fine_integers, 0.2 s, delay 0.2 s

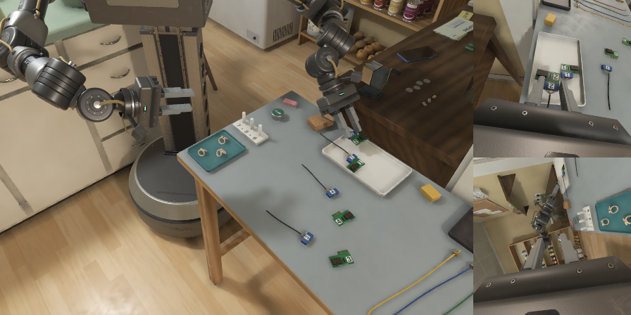R 478 191 1023, -48 84 -25, 12 -22 -97, 32. L 365 622 856, 57 48 -67, 64 -77 0, 29. Camera 1165 385 1572, -68 -8 -73, -10 99 -1
47843,19137,102335,-17794,-4708,3648,3207,36541,62200,85567,-24820,-8938,-11037,2950

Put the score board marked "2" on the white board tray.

47900,19128,102310,-17788,-4703,3653,3207,37630,63153,82497,-24279,-8877,-11722,32
